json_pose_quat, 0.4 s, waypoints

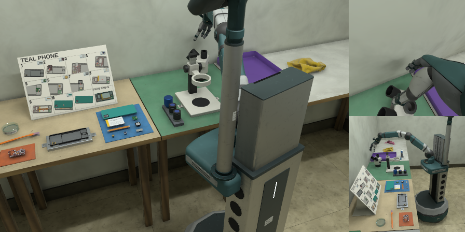R 725 -349 230, 33 30 -90, 42 -90 -15, 84, tips 15 -3 124, 21 96 126, 4 96 125. Base. Camera -702 820 947, 68 -47 -56, -58 -81 -2
{"arm": {"position": [0.725, -0.349, 0.230], "rotation": [0.118, -0.954, -0.194, -0.196], "gripper": 0.084, "thumb": [0.015, -0.003, 0.124], "index": [0.021, 0.096, 0.126], "middle": [0.004, 0.096, 0.125]}, "base": [0.000, 0.000, 0.000]}

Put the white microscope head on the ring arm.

{"arm": {"position": [0.770, -0.391, 0.199], "rotation": [0.146, -0.952, -0.076, -0.260], "thumb": [0.015, -0.004, 0.124], "middle": [0.004, 0.096, 0.126]}}
